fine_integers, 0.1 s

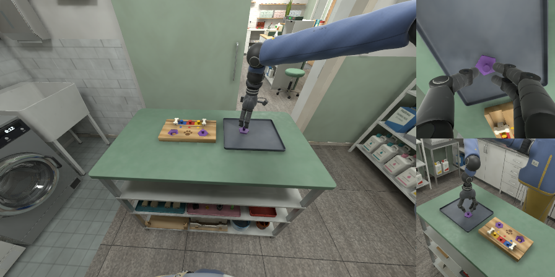R 835 -177 68, 0 1 -100, -92 39 0, 27, tips 0 -25 177, 15 24 178, -15 24 178. Base. Camera 141 0 556, 74 4 -67, 6 -100 0
83483,-17702,6811,-17345,26137,48,2669,0,-2520,17672,1517,2421,17847,-1517,2376,17779,0,0,0

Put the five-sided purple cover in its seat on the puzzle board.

83496,-17706,6779,-17452,26075,72,2664,0,-2530,17670,1517,2400,17845,-1517,2366,17785,2,2,3
